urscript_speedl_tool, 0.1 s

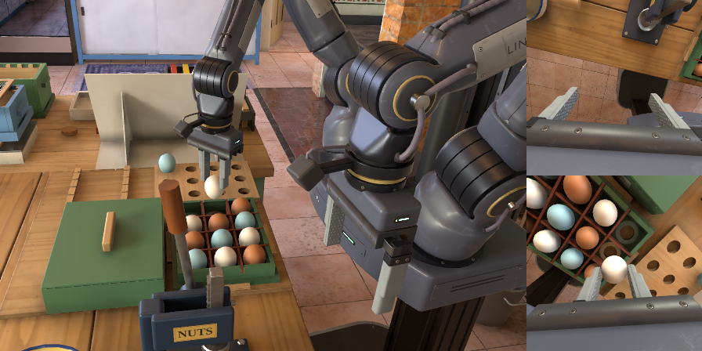R -73 514 866, 0 100 0, -83 0 56, 40. L 132 362 425, 0 100 0, -33 0 94, 110. Base. Camera 631, 3 50 87, 100 -6 0

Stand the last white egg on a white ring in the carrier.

speedl(in_tool([0.011, -0.016, 0.050, 0.00, 0.00, 0.00]), a=5) # right
rq_move(170) # right
speedl(in_tool([0.000, 0.000, 0.000, 0.00, 0.00, 0.00]), a=5) # left
rq_move(0) # left
set_base([0.000, 0.000, 0.00])
